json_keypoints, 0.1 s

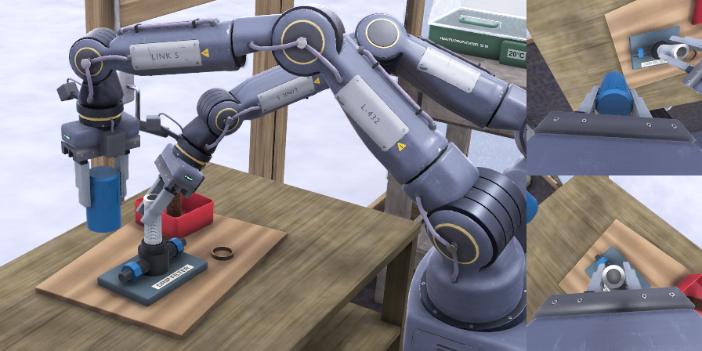R 643 194 143, 38 44 -81, 75 -66 -1, 31. L 610 347 249, 0 0 -100, -34 -94 0, 53. Base. Camera -222 1300 837, 45 -79 -40, -86 -51 4
{"right": {"points": [596.9, 141.6, 240.8, 623.6, 211.4, 143.4, 662.0, 177.3, 143.1]}, "left": {"points": [609.4, 347.1, 369.3, 597.4, 312.4, 249.4, 621.9, 381.1, 249.2]}, "base": [0.0, 0.0, 0.000]}

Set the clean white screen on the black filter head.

{"right": {"points": [596.8, 141.6, 233.2, 624.5, 210.4, 135.8, 661.0, 178.0, 135.5]}, "left": {"points": [609.5, 347.0, 369.3, 598.4, 315.1, 249.4, 621.0, 378.4, 249.3]}, "base": [-0.1, -0.1, 0.000]}
